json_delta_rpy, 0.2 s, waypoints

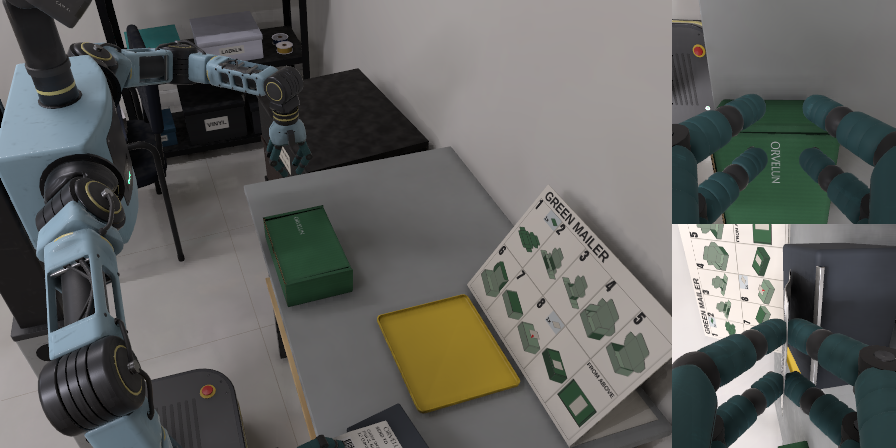R 380 -513 886, 96 18 -21, -21 -4 -98, 0, tips 18 -4 131, 19 7 130, -19 5 131, -19 -7 131. L 463 207 956, -1 0 -100, 100 2 -1, 20, tips 18 18 131, 19 -18 131, -19 -18 131, -19 18 131. Base. Camera 255 -968 1815, 20 72 -66, 96 -28 -2

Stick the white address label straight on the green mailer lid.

{"right": {"position": {"x": -20.1, "y": -3.2, "z": 42.1}, "rotation": {"roll": 0.0, "pitch": -0.7, "yaw": 0.3}, "thumb": {"thumb_x": 0.0, "thumb_y": 8.8, "thumb_z": -4.3}, "index": {"index_x": 0.0, "index_y": -11.1, "index_z": -5.4}, "middle": {"middle_x": 0.0, "middle_y": -12.3, "middle_z": -6.2}, "ring": {"ring_x": 0.0, "ring_y": 10.1, "ring_z": -4.5}}, "left": {"position": {"x": -0.2, "y": 0.1, "z": 0.2}, "rotation": {"roll": -0.1, "pitch": 0.0, "yaw": 0.0}, "thumb": {"thumb_x": 0.0, "thumb_y": 0.2, "thumb_z": -0.2}, "middle": {"middle_x": 0.0, "middle_y": 0.1, "middle_z": -0.1}, "ring": {"ring_x": 0.0, "ring_y": 0.6, "ring_z": -0.2}}, "base": {"forward": -0.1, "left": 0.0, "turn_left": 0.0}}
